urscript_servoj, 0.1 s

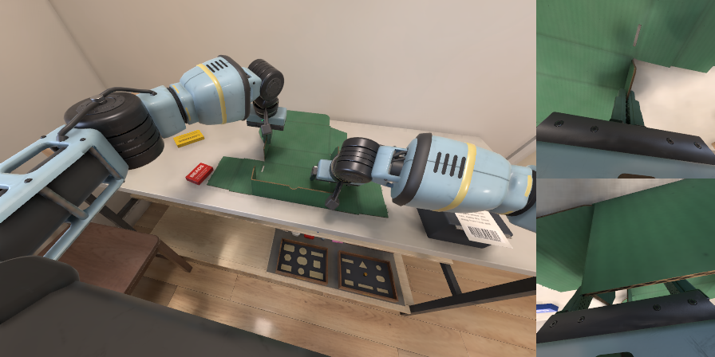R joints 121 26 -99 99 55 -72 79, 617 -89 18, 53 2 -85, -3 100 0, 100. L joints 124 14 -89 54 80 -82 41, 710 132 67, 23 2 -97, -1 100 2, 3. Torso joints 310. Base. Camera 219 18 429, 65 15 -74, 22 -98 0
servoj([2.1084, 0.4605, -1.7210, 1.7253, 0.9512, -1.2606, 1.3817]) # right
rq_move(23) # right
servoj([2.1557, 0.2389, -1.5589, 0.9388, 1.4020, -1.4247, 0.7196]) # left
rq_move(248) # left
set_torso([0.310])
set_base([0.000, 0.000, 0.0000])

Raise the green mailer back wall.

servoj([2.0891, 0.4566, -1.7364, 1.7161, 0.9244, -1.2475, 1.3971]) # right
servoj([2.1685, 0.3547, -1.5652, 1.2200, 1.3383, -1.4066, 0.8941]) # left
rq_move(244) # left
